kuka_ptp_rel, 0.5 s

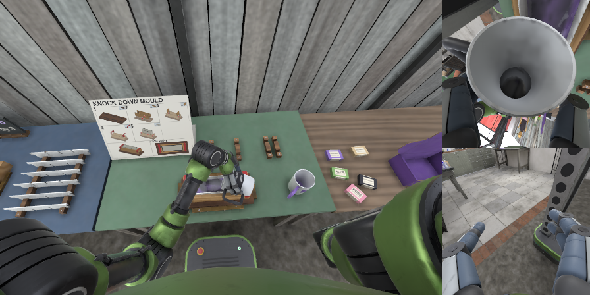R joints 76 14 70 -73 -101 -157, -11 -587 948, -71 61 -34, 65 76 0, 107, tips 0 -63 145, 12 61 147, -12 61 147. L joints -33 0 115 16 -84 -143, 357 -95 990, -42 -44 -80, 91 -26 -33, 75, tips 0 48 145, 12 -45 146, -12 -44 146. Torso joints 714. Base. Camera 100 -7 1704, 51 -3 -86, -7 -100 0

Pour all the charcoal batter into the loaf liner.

R: PTP_REL {A1 0.00, A2 -0.04, A3 0.08, A4 -0.01, A5 -0.01, A6 -0.03}
R: GRIP(108.0)
L: PTP_REL {A1 -7.27, A2 4.67, A3 0.71, A4 -21.00, A5 -13.57, A6 -0.93}
L: GRIP(60.2)
